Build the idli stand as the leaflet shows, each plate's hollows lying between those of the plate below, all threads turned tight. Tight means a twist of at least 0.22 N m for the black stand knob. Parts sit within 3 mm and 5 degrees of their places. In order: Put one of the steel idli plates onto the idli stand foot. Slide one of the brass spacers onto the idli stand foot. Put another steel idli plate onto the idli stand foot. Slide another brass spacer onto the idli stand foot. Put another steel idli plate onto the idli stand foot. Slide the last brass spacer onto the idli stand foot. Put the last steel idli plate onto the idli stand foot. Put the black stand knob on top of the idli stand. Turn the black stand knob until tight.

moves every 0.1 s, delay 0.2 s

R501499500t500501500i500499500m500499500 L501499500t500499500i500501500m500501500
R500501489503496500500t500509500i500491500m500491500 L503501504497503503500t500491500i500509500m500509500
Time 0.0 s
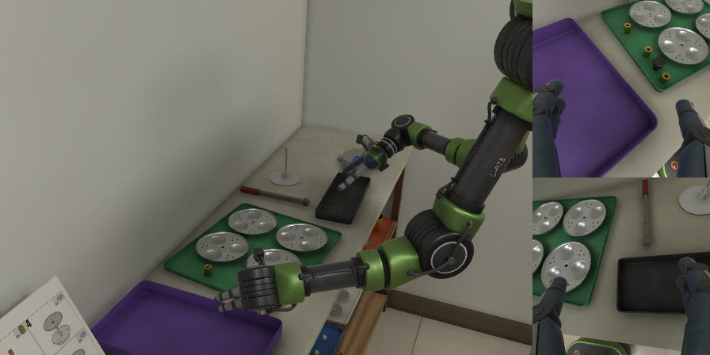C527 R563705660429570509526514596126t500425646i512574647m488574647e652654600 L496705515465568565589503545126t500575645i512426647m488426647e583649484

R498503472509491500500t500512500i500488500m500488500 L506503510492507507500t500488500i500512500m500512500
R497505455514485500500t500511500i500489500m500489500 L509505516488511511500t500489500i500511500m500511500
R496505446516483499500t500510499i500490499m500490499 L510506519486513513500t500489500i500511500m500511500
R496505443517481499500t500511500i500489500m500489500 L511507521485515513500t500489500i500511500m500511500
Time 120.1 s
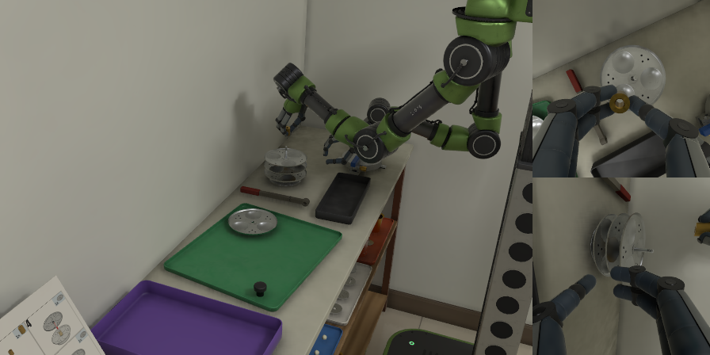C527 R553710722413546516454411501019t500461646i512497639m488497639e677684694 L519688717477593529580501560011t500515645i512486647m488487646e579662635

L501526516
L502520506
L502514501
L502512499t500494498i500506498m500506497
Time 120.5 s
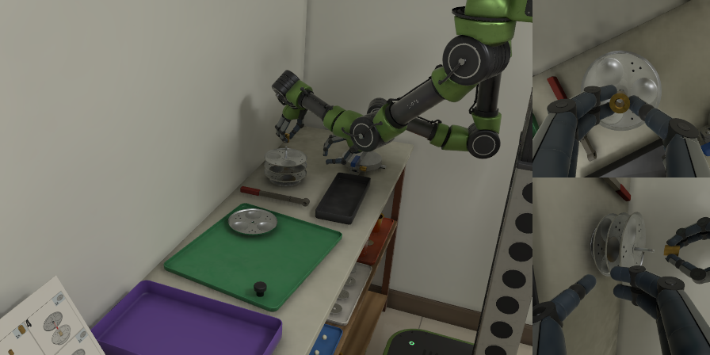C527 R553710722413546515454411501019t500461646i512497639m488497639e676684694 L519699727479595525580502560011t500515645i512487647m488487646e578657642

L501510499
L501507499
hold
hold
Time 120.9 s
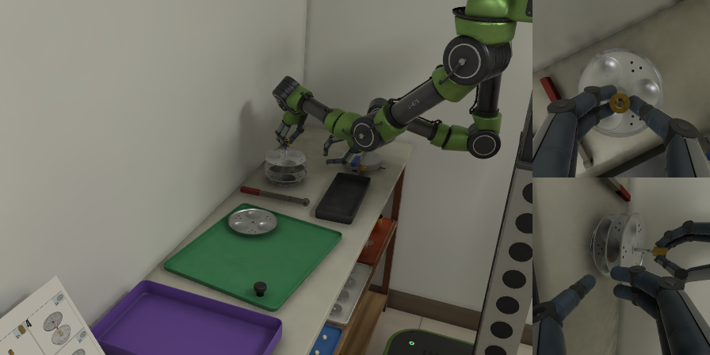C527 R553710722413546515454411501019t500461646i512497639m488497639e677684694 L520703728479595525580502560012t500515645i512486647m488487646e578657642

hold
hold
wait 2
L500499498
hold
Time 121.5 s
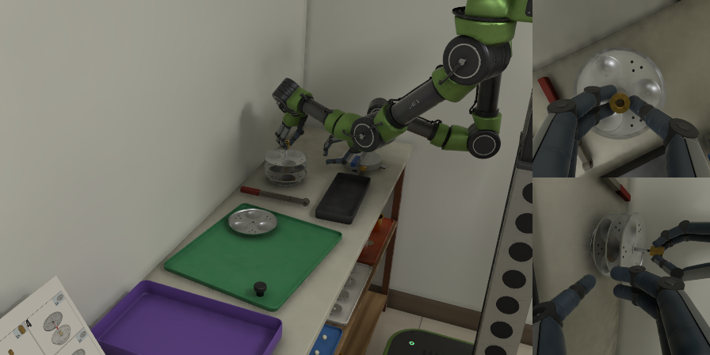C527 R553710722413546515454411501019t500461646i512497639m488497639e677684694 L520704728479595525580502560012t500515645i512486647m488487646e578657641

hold
L501511498
L501523499
L501528499
L501523499
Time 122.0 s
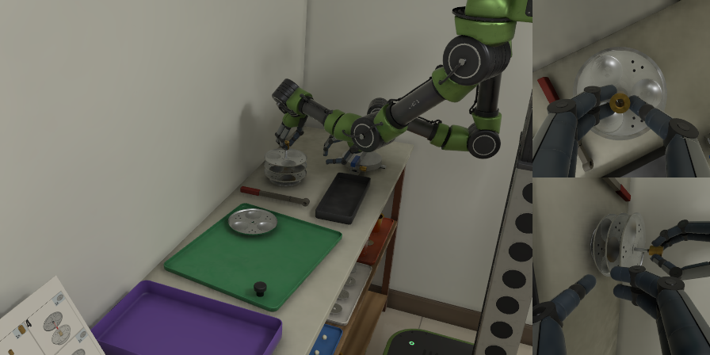C527 R553710722413546515454411501019t500461646i512497639m488497639e677684694 L519706727479595525580502560012t500515645i512486647m488487646e578657641

L501513499t500492498
Lt500493498m500506498
hold
hold
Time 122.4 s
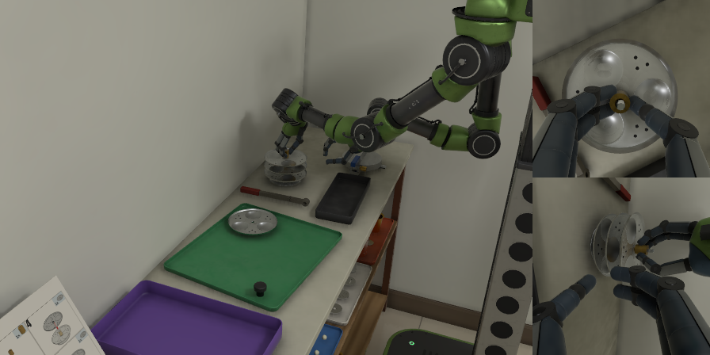C527 R553710722413546515454411501019t500461646i512497639m488497639e677684694 L519713727479595525580502560011t500515645i512486647m488487646e578657641

hold
Rt500508500i500522508m500522508 Lt500497499i500503499m500503499
Rt500512500 Lt500499500i500501500m500501500
Rt500512500 Lt500502500i500498500m500498500
Rt500512500 Lt500503500i500497500m500497500
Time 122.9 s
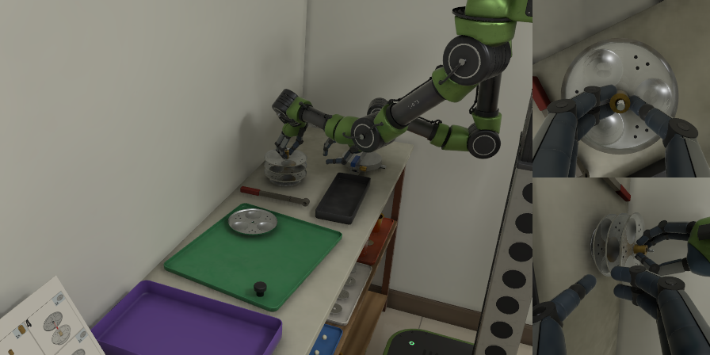C527 R553710722413546515454411501021t500463646i512501641m488501641e677684694 L520713727479595525580502560012t500515646i512486647m488487646e578657641

Rt500505498i500498499m500497499 Lt500504500i500496500m500496500
Rt500503500i500501500m500501500 Lt500506500i500492500m500492500
Rt500503500 Lm500494501
Li500496500
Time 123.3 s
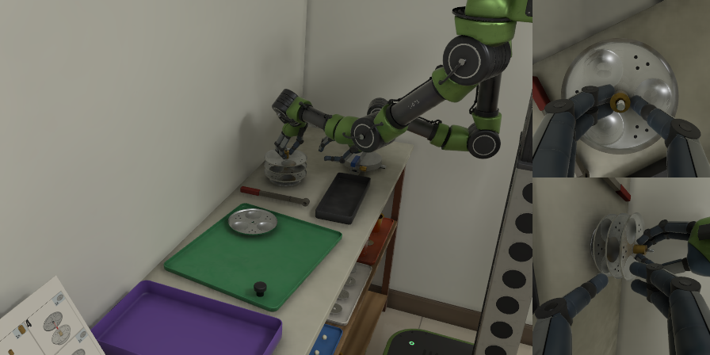C527 R553710722413546515454411501024t500477645i512518647m488518646e677684694 L519713727479595525580502560018t500519646i512484647m488484646e578657641

hold
Lm500499500
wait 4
L505495494
L512486486
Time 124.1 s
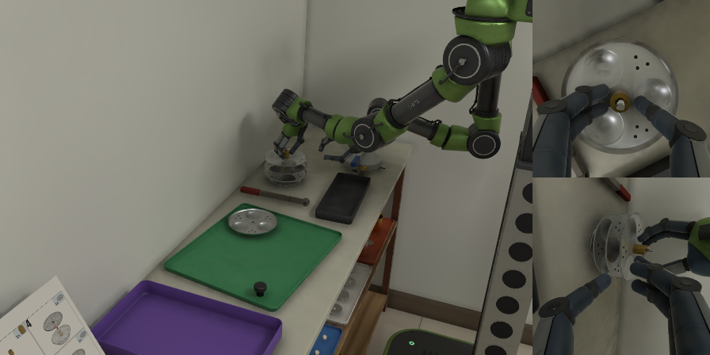C527 R553710722413546515454411501022t500480645i512519647m488519646e677684694 L520713727479595525580502560029t500523646i512478647m488478647e578657641

R501501487501497499500 L514482474500500501500
R502503467502492497500 L508484460499501503500
R502505447504487495500 L496492448498502506500
R501506436504484494500 L483500439497503508500
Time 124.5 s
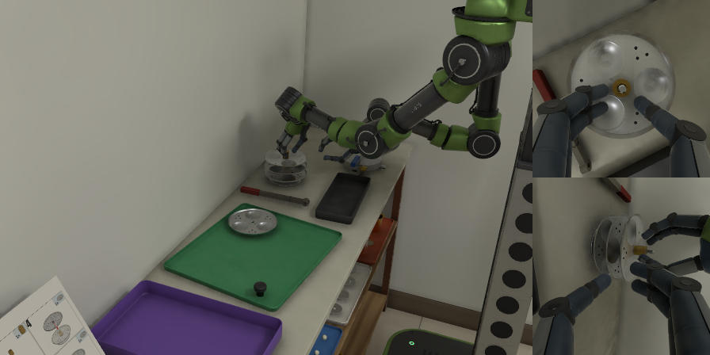C527 R553710721413546514453412500022t500480645i512519647m488519646e677684694 L522710723479594525580502560029t500523646i512478647m488478647e581661638

R501507432504483494500 L475506435496503509500
R501508430504482493500 L471509433496503509500
R497508431504482493500 L469510432496503510500
R489507433504481493500 L469510432496503510500
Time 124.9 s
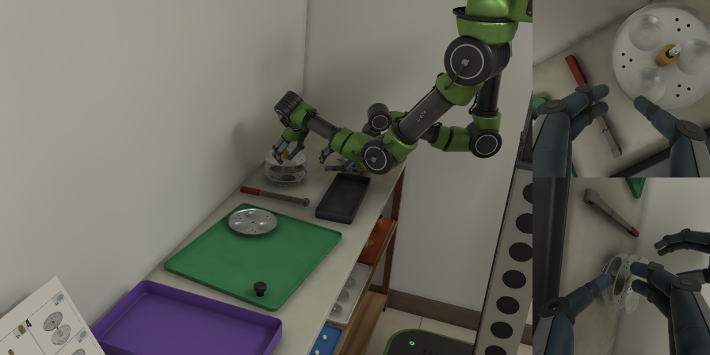C527 R552712701414552502449415488022t500480645i512519647m488519646e676684696 L516709704471593524581510558029t500523646i512478647m488478647e584668628

R477507439504481493500 L469510432496503511500
R463507446504481493500 L469510432496503511500
R452506454504481493500 L469510432496503511500
R444505459504482494500 L469511433496503510500
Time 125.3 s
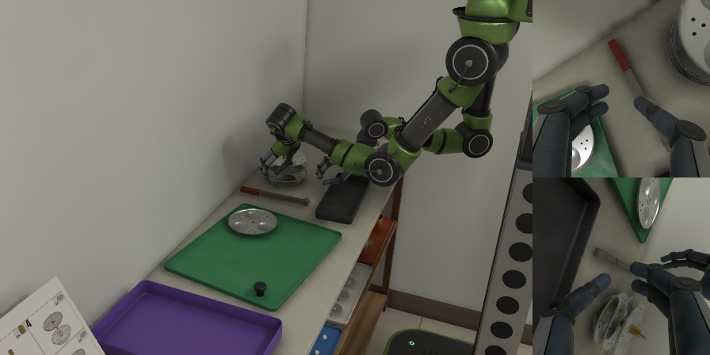C527 R547715680420558488446420474022t500480645i512519647m488519646e669684697 L505713683462590522581522555029t500523646i512478647m488478647e585672619

R442505462504482494500 L469511433496503510500
R441505463504482494500 L470511433496504510500
R441505463504482494500 L470510432496504511500
R441505463504482493500 L470510432496503511500
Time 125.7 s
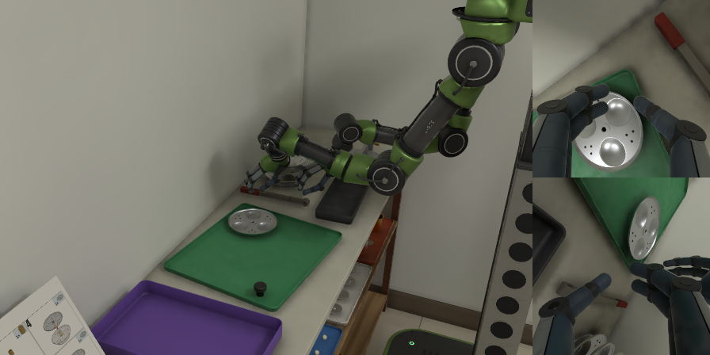C527 R529718667428565475447425460022t500480645i512519647m488519646e647682692 L494716662452586520580532551029t500523646i512478647m488478647e586674611

R452503469504485494500 L469510432496503511500
R469501481 L469510433496503511500
L475508444497502509500
R497499498 L485504464
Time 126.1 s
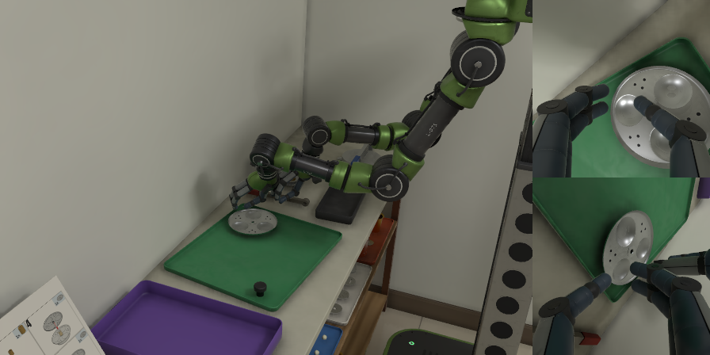C527 R510720656439571465451431446022t500480645i512519647m488519646e620671685 L481720638442579520577545546029t500523646i512478647m488478647e584675603

hold
hold
hold
hold
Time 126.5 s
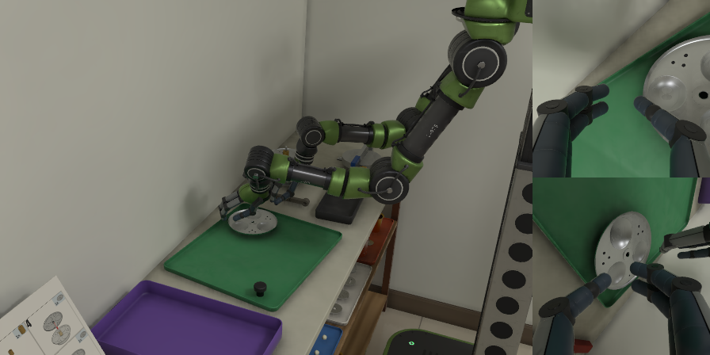C527 R509720655439572465451432446022t500480645i512519647m488519646e619670685 L476721630439577520575549544029t500523646i512478647m488478647e583675600

hold
hold
R502499501 L502498502
hold
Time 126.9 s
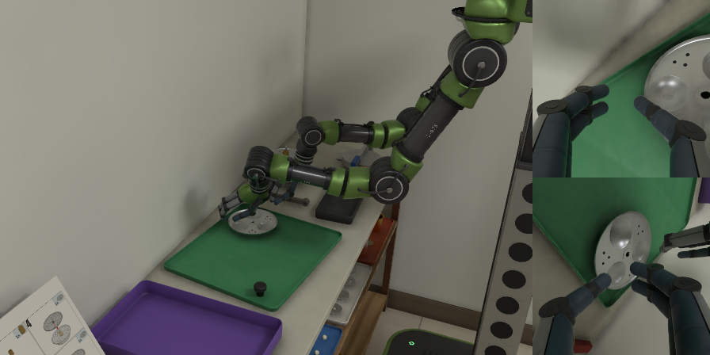C527 R509720655439571465451432446022t500480645i512519647m488519646e619670685 L476722629439577519575549544029t500523646i512478647m488478647e583675600

hold
hold
hold
R502503501 L503512501
R503506502 L504523501
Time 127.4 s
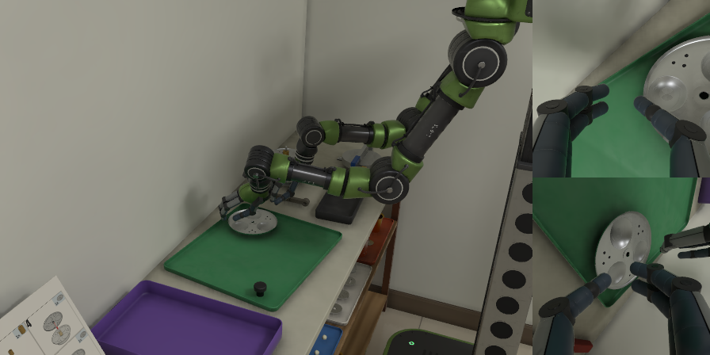C527 R509720655439571465451432446022t500480645i512519647m488519646e619670685 L476721630439577519575549544029t500523646i512478647m488478647e583675600

R504507502500499500500 L505528500
L503523499
L502516497
L501511496
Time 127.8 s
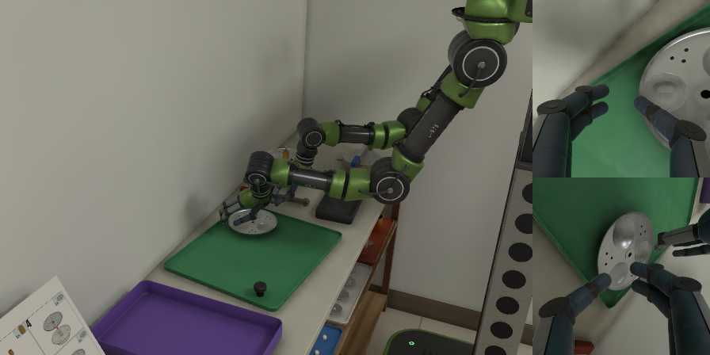C527 R509722655439571465451432446022t500480645i512519647m488519646e619670685 L477727630439577519575549544029t500523646i512478647m488478647e584675600

L501507497t500501500
hold
Lt500502500
Lt500503500
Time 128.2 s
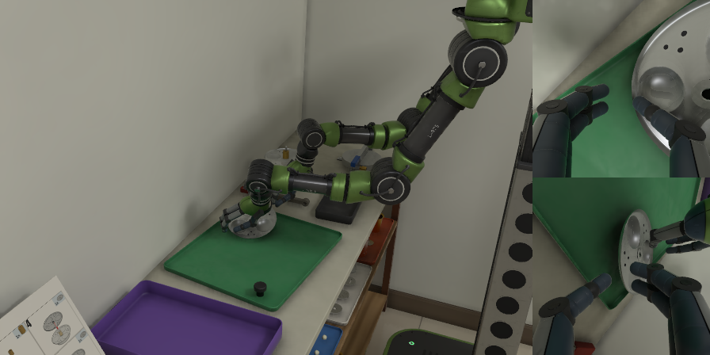C527 R510722656440572465451432445022t500480645i512519647m488519646e619671685 L477731629439577519575549544027t500522645i512478647m488478647e584675600

hold
Lt500504501
R500500499500500501500
R496504494499501503500 Lt500504502
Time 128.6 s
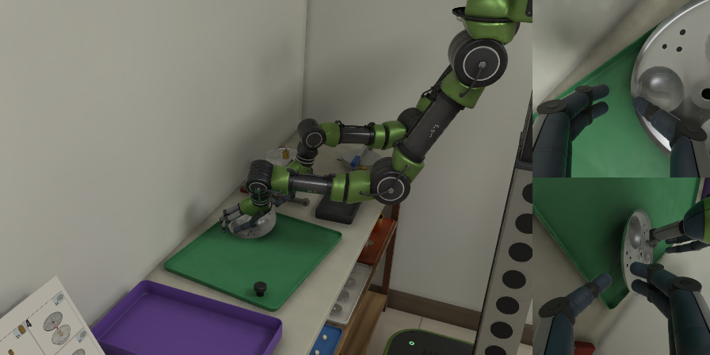C527 R510722656440572465451432445022t500480645i512519647m488519646e619670685 L477731629439577519575549544027t500522644i512478647m488478647e584675600

R491509488499502505500 Lt500505502
R486510484
R483508484499501503500
R482506484
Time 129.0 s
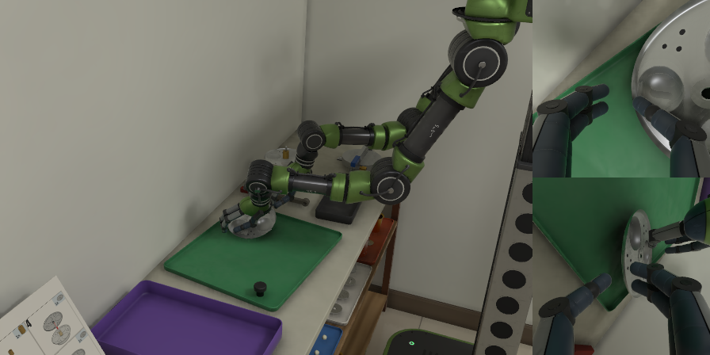C527 R508723654438570465453431446022t500480645i512519647m488519646e619670685 L477731629439577519575549545027t500522645i512478647m488478647e584675599

R483504486 Lt500505501
R488503490
hold
Lt500506501
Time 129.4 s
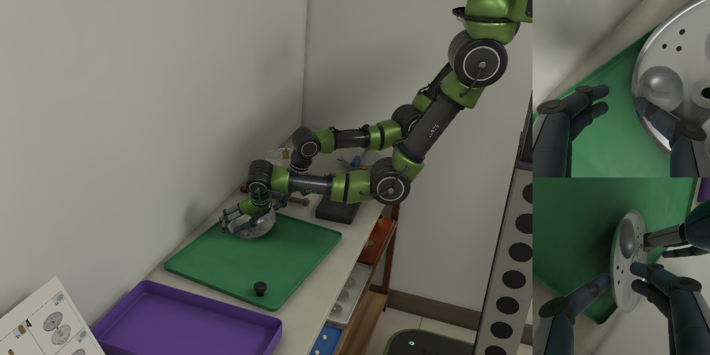C527 R502726649436568465454429447022t500480645i512519647m488519646e613666682 L477731629439577519575549545028t500523645i512478647m488478647e584675599

R501499500
hold
Lt500506502
Ri500491500m500491500
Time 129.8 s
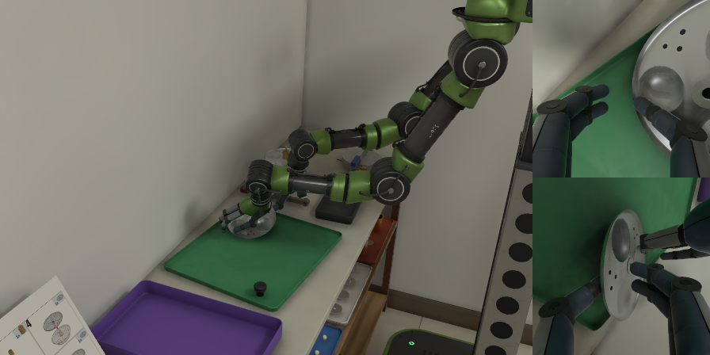C527 R501726648436568465454429447022t500480645i512519647m488519646e611664681 L477731629439576519575549545028t500523645i512478647m488478647e584675599

Ri500480492m500480492
Ri500480492m500480492
Ri500481490m500481490
Ri500484489m500483489
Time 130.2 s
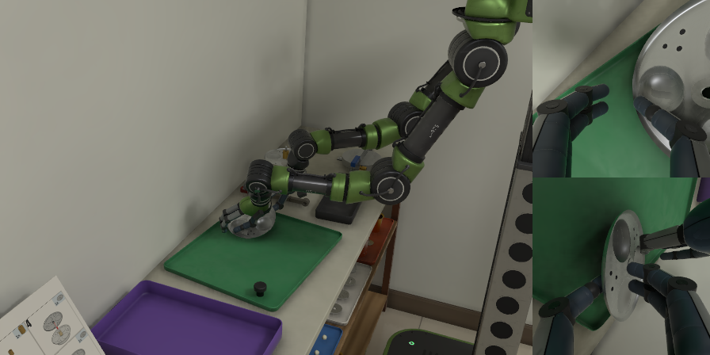C527 R501726648436568465454429447015t500480645i512511646m488511645e611664681 L477731629439576519575549545028t500523646i512478647m488478647e584675599

Ri500487490m500487490
Ri500490491m500487489
Ri500488489m500485487 Lt500506501
Ri500487487m500486486
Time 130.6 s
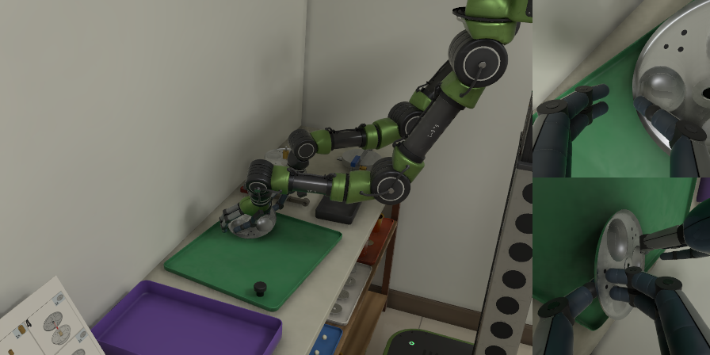C527 R501726648436568465454429447000t500478646i512491634m488492634e611664681 L477731629439576519575549545028t500523646i512478647m488478647e584675599

Ri500488487m500486486
Ri500490488m500487486
Ri500493490m500490487
hold
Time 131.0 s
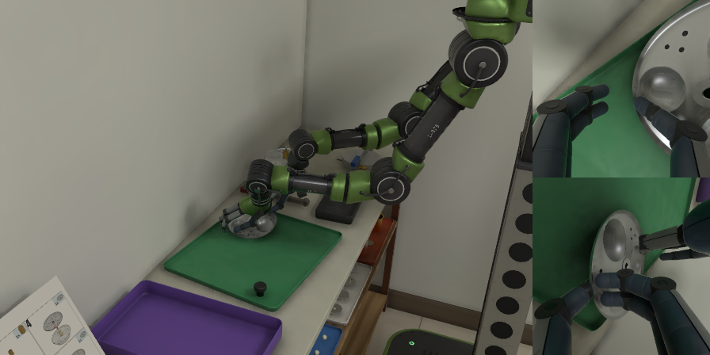C527 R500726647436568465454429447000t500472647i512482625m488484626e611664681 L477731629439576520575549545028t500523645i512478647m488478647e584675599

hold
Lt500511501i500496499m500496500
Lt500515501i500493499m500493500
Lt500516501i500493500
L502504500t500516501
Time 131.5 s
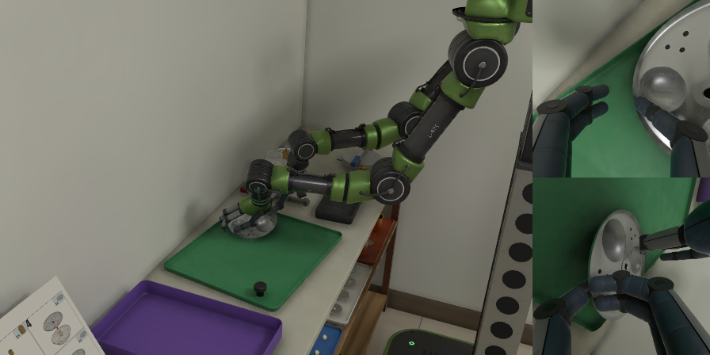C527 R500726647436568465454429447000t500472647i512480620m488481621e611664681 L477731629439576520575549545030t500524645i512477647m488477647e584675599

Lt500515501m500498500
Lt500515502i500499500
L503502500t500515502
L504488500
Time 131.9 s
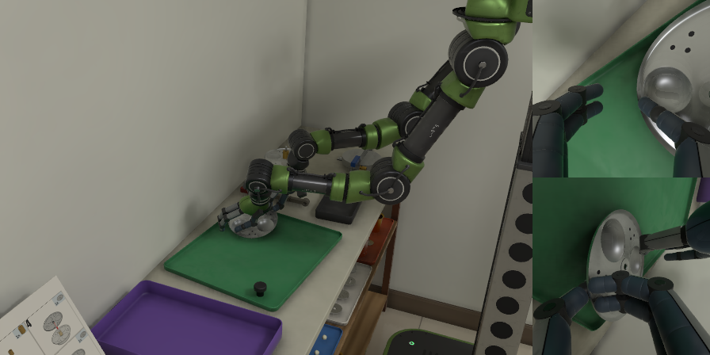C527 R501726648436568465454429447000t500472647i512479619m488480619e611664681 L476730629438576520575549545042t500529644i512471647m488471647e584675599

L506472498499499499500
L509464492501495498500
R501498500499500501500 L511464483502489496500t500501500
R502494501493500503500 L513476474504484493500t500491500
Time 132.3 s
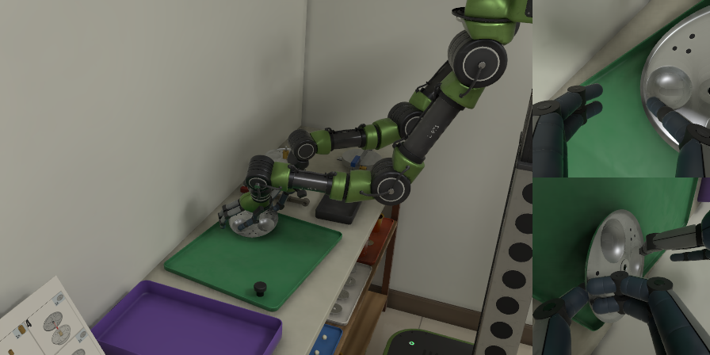C527 R500727648436568465454429447000t500471647i512478617m488479618e611664681 L477726628439577519575548545054t500541646i512470647m488471647e584675599

R502490501486500506500 L513487469504481491500t500489499
R502487502480500508500 L512496467505480490500t500491499
R502484504478500509500 L512500466505479489500
R505480514479500509500 L512501466505479489500
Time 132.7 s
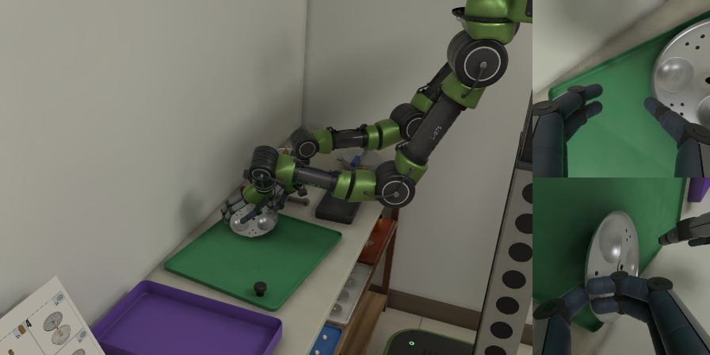C527 R501725648433563459457423453000t500471647i512478617m488478617e613666682 L481719620442581512570541559047t500534646i512470647m488470647e586676597

R509476525482500508500 L513501465505478490500
R515472540487500505500 L513501465505478490500
R519469551 L513500465505478490500
R522468559 L512500465505479490500
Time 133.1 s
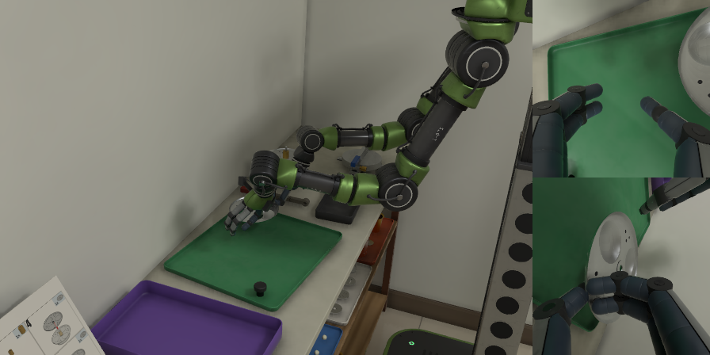C527 R502719652428546448464411471000t500471647i512478617m488478617e620671688 L484720608451587504558530576044t500531645i512470647m488470647e587677594

R521470559499500501500 L512500465505479490500
R516478544 L512501465505478489500
L512501465506478489500
L512501464505478489500
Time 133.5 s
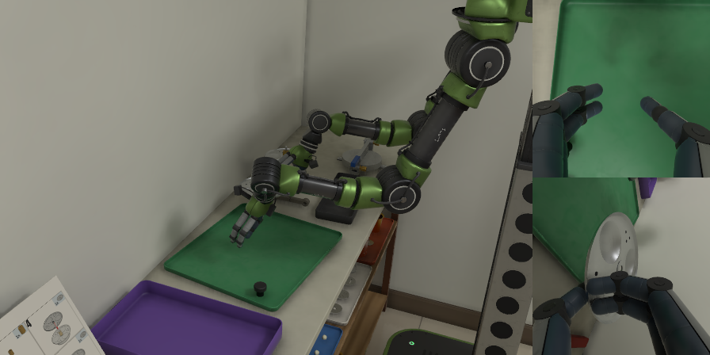C527 R509709669427543446466410475000t500471647i512478617m488478617e629676695 L487720597461592498541520589044t500531645i512470647m488470647e587677591

L512501464505478490500
R501499501 L512501464505479490500
L512501464505479490500
L512501465505479490500
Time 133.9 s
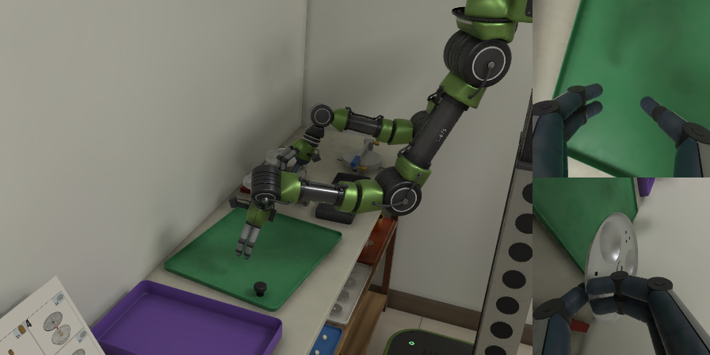C527 R510707673427543446466410475000t500471647i512478617m488478617e631677697 L490721585473596495521510597044t500531645i512470647m488470647e587676587

L513501465505478490500
L513501464505478490500
L513501464505478490500
L512501464505479490500
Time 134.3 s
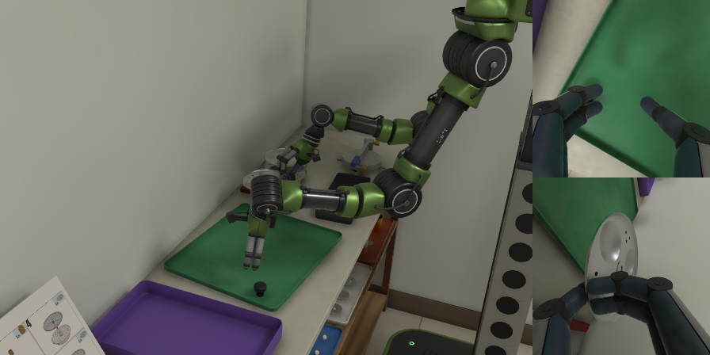C527 R510707673427543446466410475000t500471647i512478617m488478617e631677697 L494722574485599496498504600044t500531645i512470647m488470647e585675583

L511500466505480490500
L509500475504485492500
hold
hold
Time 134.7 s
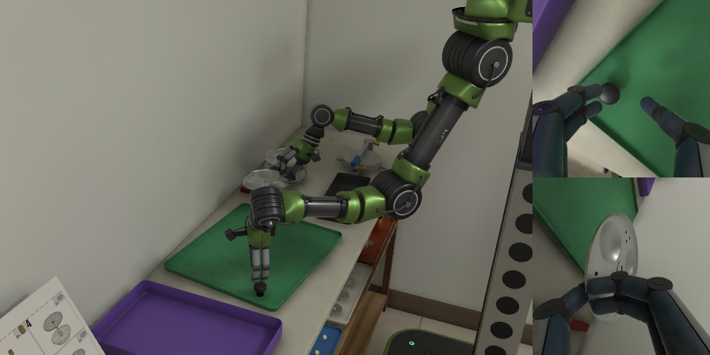C527 R510707673427543446466410475000t500471647i512478617m488478617e631677697 L497722562497600499475500597044t500531645i512470647m488470647e584673578

hold
hold
L505509501
L508520501
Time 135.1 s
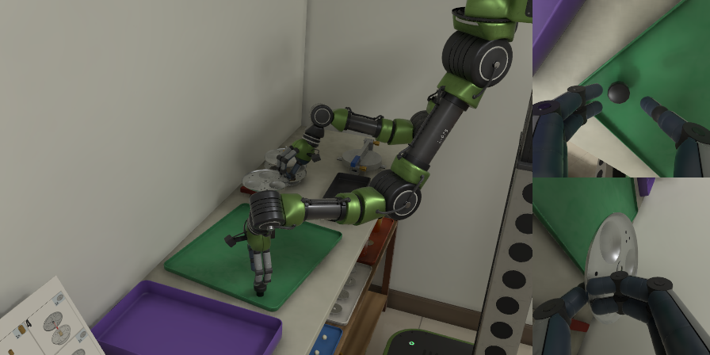C527 R510707673427543446466410475000t500471647i512478617m488478617e631677697 L498722560500600501470499596044t500531645i512470647m488470647e583673576

L508527501
L505526501
L503517500
hold
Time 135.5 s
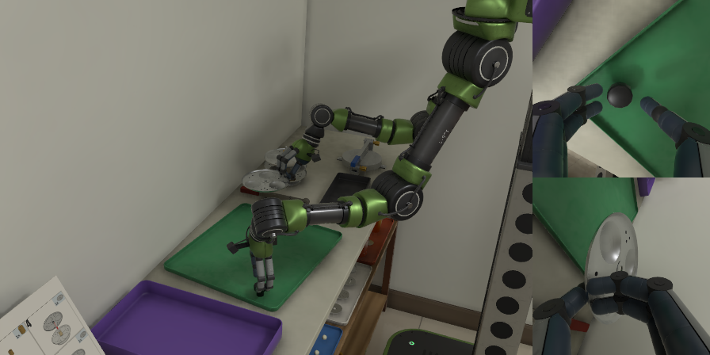C527 R510707673427543446466410475000t500471647i512478617m488478617e631677697 L499728560501600501471499596044t500531645i512470647m488470647e584673577

hold
L502500501
hold
hold
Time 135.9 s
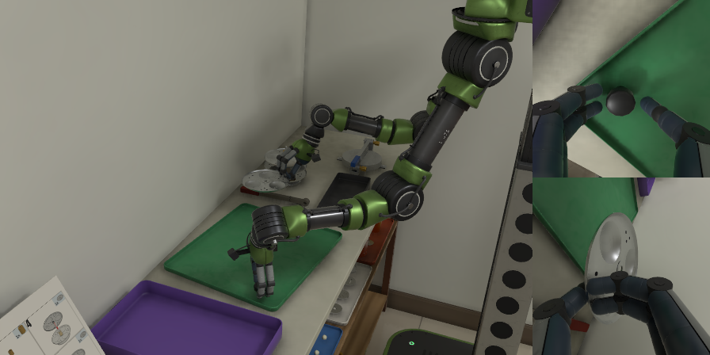C527 R510707673427543446466410475000t500471647i512478617m488478617e631677697 L500732560500600501471500596044t500531645i512470647m488470647e584673577

L501499501t500495500i500505500m500505500
L501499502
Lt500495500i500505500m500505500
Lt500495500i500505500m500505500
Lt500495500i500505500m500505500
